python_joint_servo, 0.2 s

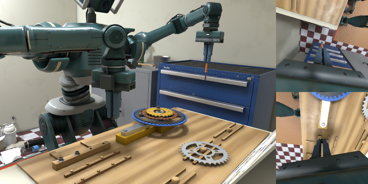R joints 98 55 -91 114 -83 93 -51, 415 -223 109, 1 1 -100, 94 34 1, 8. L joints 144 62 -126 102 115 -98 125, 408 346 233, 0 0 -100, -100 -3 0, 4. Torso joints 323. Base. Camera 875 -647 321, -64 73 -23, 75 67 4
right.servo_j([1.712, 0.957, -1.581, 1.986, -1.456, 1.626, -0.883])
right.gripper.move(0.008)
left.servo_j([2.514, 1.087, -2.207, 1.781, 2.008, -1.715, 2.187])
left.gripper.move(0.004)
torso.move(0.323)
base.move(0.000, 0.000, 0.000)

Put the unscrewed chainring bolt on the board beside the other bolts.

right.servo_j([1.706, 1.095, -1.584, 1.998, -1.475, 1.640, -0.495])
right.gripper.move(0.000)
left.gripper.move(0.000)
